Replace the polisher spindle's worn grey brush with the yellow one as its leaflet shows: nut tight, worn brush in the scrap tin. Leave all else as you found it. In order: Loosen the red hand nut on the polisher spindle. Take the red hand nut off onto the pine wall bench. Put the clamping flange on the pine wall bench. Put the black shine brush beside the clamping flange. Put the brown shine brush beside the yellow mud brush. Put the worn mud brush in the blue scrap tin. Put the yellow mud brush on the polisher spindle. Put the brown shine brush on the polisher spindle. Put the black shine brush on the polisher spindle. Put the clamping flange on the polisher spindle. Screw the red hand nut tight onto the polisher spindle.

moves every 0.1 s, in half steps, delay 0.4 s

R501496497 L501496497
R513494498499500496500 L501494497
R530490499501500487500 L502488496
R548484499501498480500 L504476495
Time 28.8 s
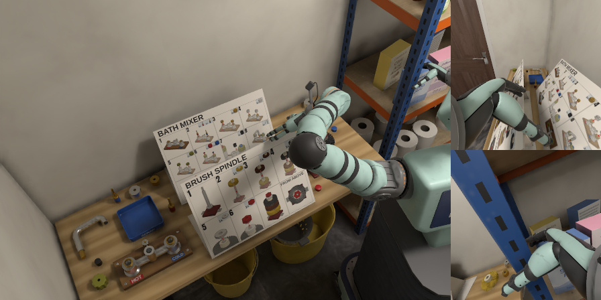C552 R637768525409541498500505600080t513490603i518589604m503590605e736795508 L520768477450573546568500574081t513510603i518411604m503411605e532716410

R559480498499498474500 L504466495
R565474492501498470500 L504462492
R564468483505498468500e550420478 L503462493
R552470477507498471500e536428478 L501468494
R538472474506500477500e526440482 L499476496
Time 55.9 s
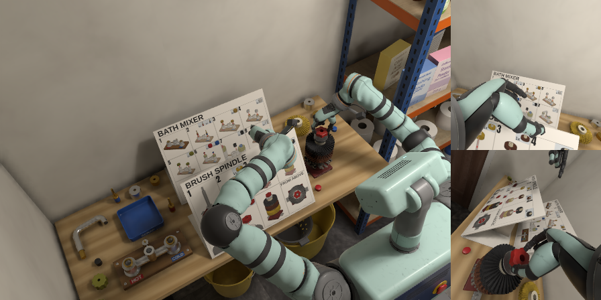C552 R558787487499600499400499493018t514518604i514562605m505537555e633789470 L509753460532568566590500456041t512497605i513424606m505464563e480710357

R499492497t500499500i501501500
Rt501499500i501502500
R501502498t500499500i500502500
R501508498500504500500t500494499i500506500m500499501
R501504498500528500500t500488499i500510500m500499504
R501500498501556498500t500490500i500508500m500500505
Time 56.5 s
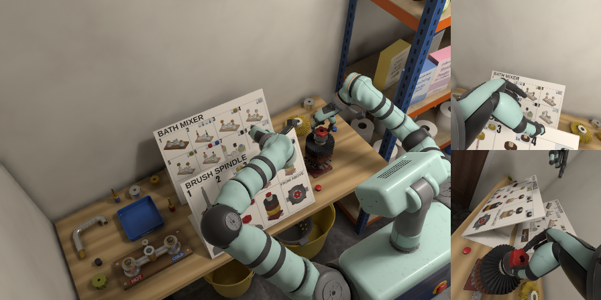C552 R558787487500600499400500493022t513516605i513564605m505537554e633788470 L509753460532568566590500456041t512497605i513424606m505464563e480710357

R501498496501576498500t499495500i499503500m500500505e518494502
R501496496502588501500t500499500i499500500m500500504
R501496496502592501500m500500503e506466509
R501496498500592500500
R501496498500592500500
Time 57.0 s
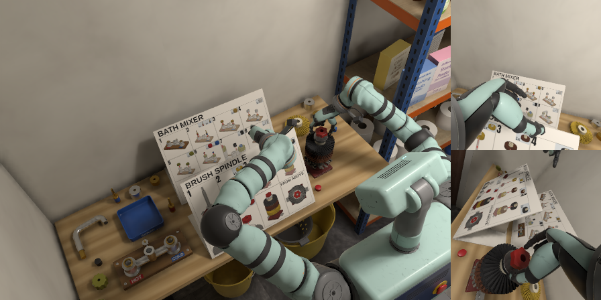C552 R557788487501600499401501515035t513507604i514572606m505536557e636789470 L509753460532568566590500456041t512497605i513424606m505464563e480710357

R499496497500586500500
R501496498501554503500e479454506
R501494498501520503500
hold
hold
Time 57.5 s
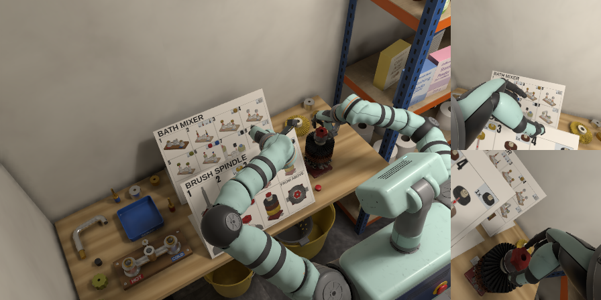C552 R558788486501600500447500585036t513506604i513573605m505537562e637776473 L509753460532568566590500456041t512497605i513424606m505464563e480710357

hold
hold
hold
hold
hold
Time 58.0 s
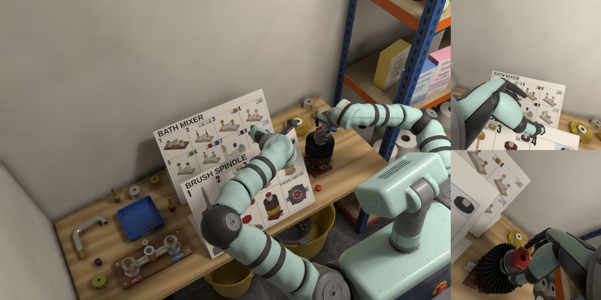C552 R558788487500600500469500595036t513506604i513573605m505537562e635770474 L509753460532568566590500456041t512497605i513424606m505464563e480711357

R499498497
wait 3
R502496497500480500500t500506500i500496500
R502496497500462500500
R503496499500472500500i500496500
R504496501t500505500i500495500
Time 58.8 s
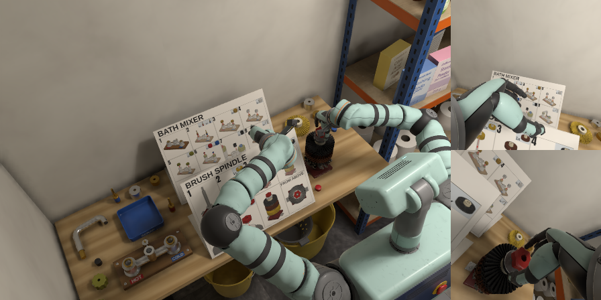C552 R557788486500600500469500595036t513506604i513573605m505537562e634770474 L509753460532568566590500456041t512497605i513424606m505464563e480711357

Ri500495500
Rt500504500i500495500e494508498
Rt500503500i500495500
Rt499504500i500495500
Ri500500499
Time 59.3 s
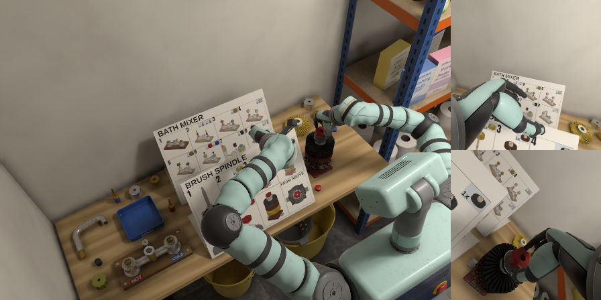C552 R558788487500600500452500588026t513513604i513566606m505537562e637775473 L509753460532568566590500456041t512497605i513424606m505464563e480711357

Rt499504500
R502498497t500504500i500493499
R501498498500498500500t501513497i502482497m500500498
R501496498500484500500t502522494i503473493m500500497
R501494498500466500500t502525492i504472491
R501492496500442500500t502526492i504472491m500500497e503544492
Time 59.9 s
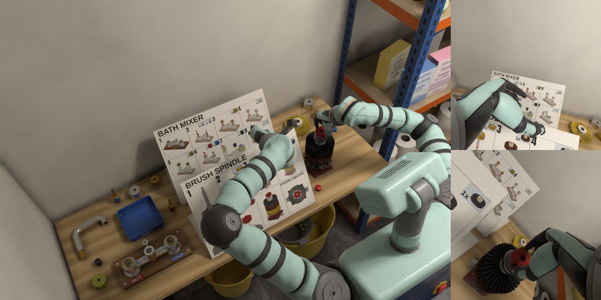C552 R558788487500600500452500588021t513516604i513564605m505537562e636776473 L509753460532568566590500456041t512497605i513424606m505464563e480710357

R501492496500424500500m500500497e499552490
R502494497500416500500e493546488
R501494498500412500500m500500497
R501496498500412500500
R501498498500420500500e471508497
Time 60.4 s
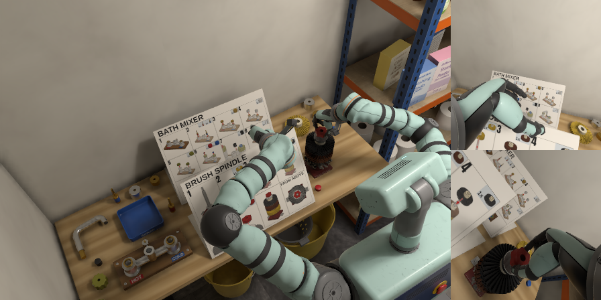C552 R557787487500600499431501572018t513518604i513561605m505537559e637781472 L509753460532568566590500456041t512497605i513424606m505464563e480710357

R501496498500450500500m500500498
R499496497502482501500
hold
R502496497
Rt502527491m500501499
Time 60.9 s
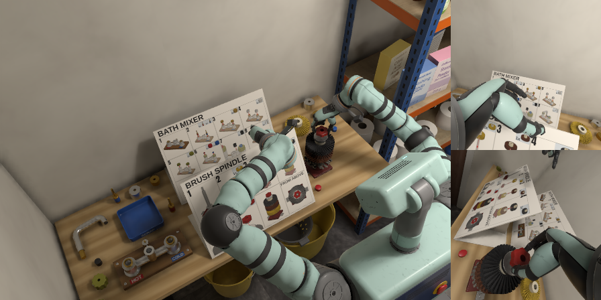C552 R558787487501600499400501501019t513518605i512561605m505537555e634788470 L509753460532568566590500456041t512497605i513424606m505464563e480710357

hold
R501494498t502525492i504475492
R501486498t502523493i504477493
R511480498500506500500t501522494
R528478497500516500500t501521494i504478494
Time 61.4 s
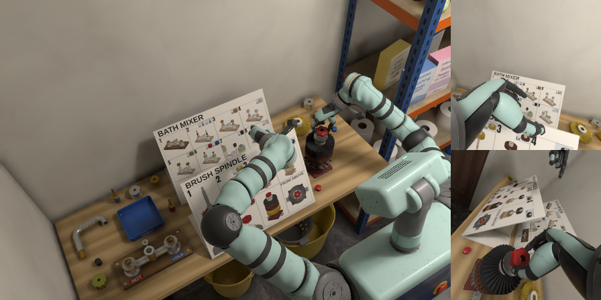C552 R558787486500600500400500493019t513518605i512561605m505537553e633788470 L509753460532568566590500456041t512497605i513424606m505464563e480710357

R543488497500526500500t501520494i503479494
R552506498500532500500
R555520496498536499500e558520488
R554526495498538499500e556522484
R547528495500538500500e554520483
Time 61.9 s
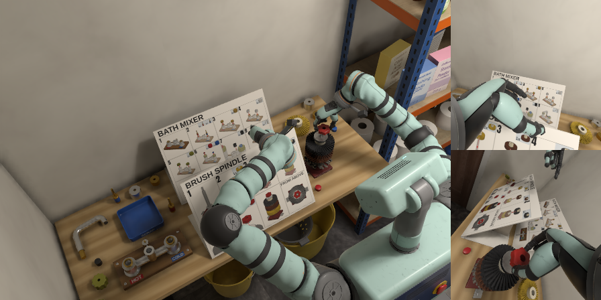C552 R561783487500600500400500501019t513518604i513561605m505538553e639786471 L509753460532568566590500456041t512497605i513424606m505464563e480710357

R540530493500536500500t502519495i502480494e550518483
R537534491498536499500e544516481
R534536489499538497500e539516480
R528538487501538498500
R523540487500536500500i503481495
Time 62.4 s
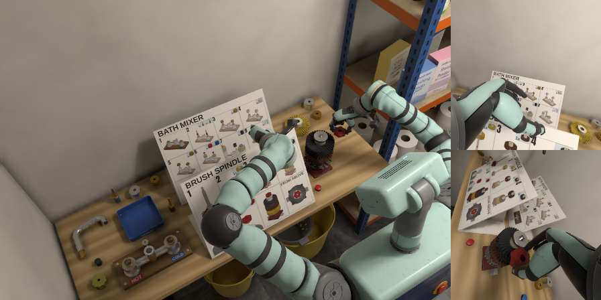C552 R574789486500600500405500533019t512517604i513561605m505538553e652790468 L509753460532568566590500456041t512497605i513424606m505464563e480710357

R519542486500536500500
R515546484500538500500
R509550482500538500500e506520487
R506552480501538498500e497524491
R502554479499538497500e490524493
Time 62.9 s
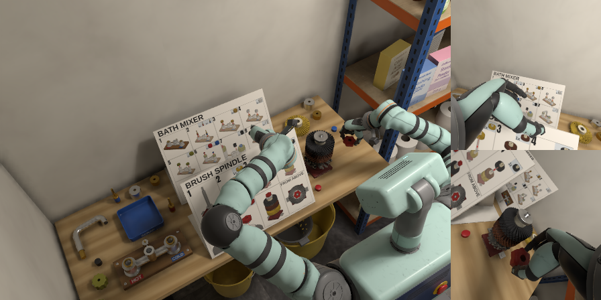C552 R583800484500600500423500564019t513517604i512561605m505538553e664795462 L509753460532568566590500456041t512497605i513424606m505464563e480710357

R495554478500536500500
R494560479500534500500
R494570479500530500500
R496566485500522500500
R498552492
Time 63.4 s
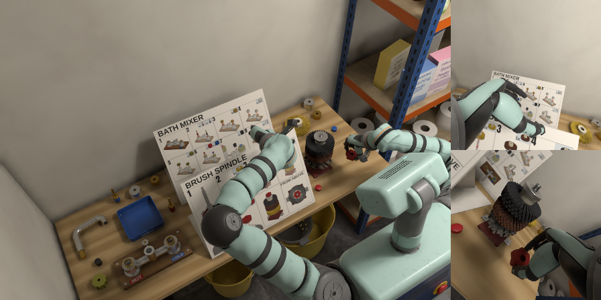C552 R585815479500600500451500587019t513517604i512561605m505538553e666800459 L509753460532568566590500456041t512497605i513424606m505464563e480710357

R501532496500502500500
R501514496
hold
hold
hold
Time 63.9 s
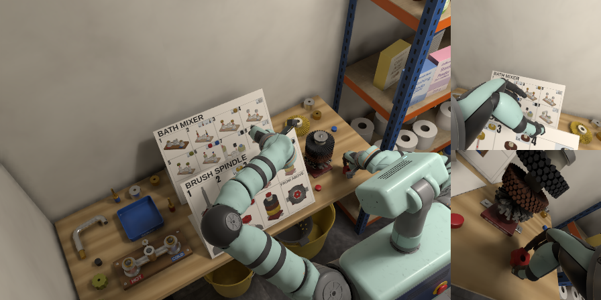C552 R584833476500600500472500596019t513517604i512561605m505538553e663809454 L509753460532568566590500456041t512497605i513424606m505464563e480710357

R500496500t500510498i501490498
Rt500501500i500500501
Rt500499500i500501500
Rt500499500i500502500
R501496498t500498500
R501490498t500498500i500502500
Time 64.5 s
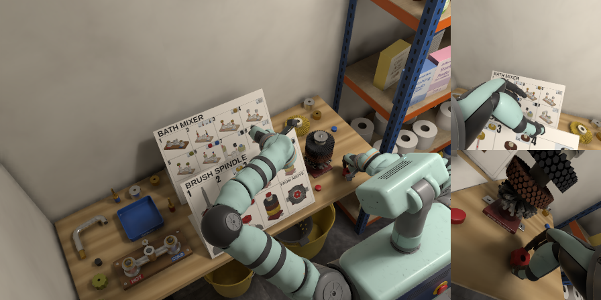C552 R584835475500600499472500596020t513517604i512561605m505538553e663810454 L509753460532568566590500456041t512497605i513424606m505464563e480710357

R499474497t500491500i500508500m500499504
R500460500t500488500i500513500m500500505
R501444513496498509500i500511500m500500505
R503430528492496519500m500500505
R503432538490496527500m500500504e523482501
R504440541489494531500m500499504e522496493
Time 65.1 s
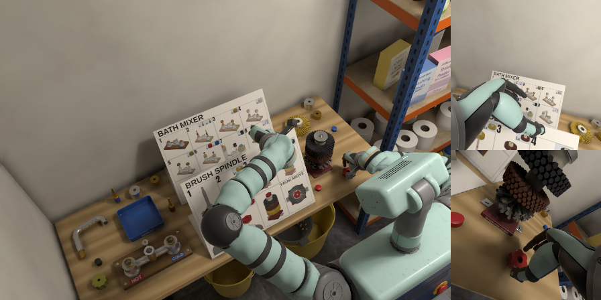C552 R584831475500600499472500596029t512511605i512568606m505537554e663809455 L509753460532568566590500456041t512497605i513424606m505464563e480710357

R500442540489494531500e515502491
R495442537490494534500e506504494
R487444530490494534500e497506498
R482446524489494531500e487508501
R475444517489494531500e478508505
